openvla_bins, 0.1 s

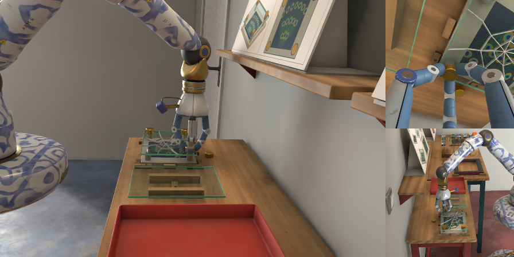R -6 49 845, -6 96 29, -1 -29 96, 18, tips 0 -17 146, 15 9 146, -15 8 146. Base. Camera 342, 6 -96 -29

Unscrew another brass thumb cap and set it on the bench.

128 128 128 130 87 115 7 128 128 128 128 128 128 128 128 128 128 128 128
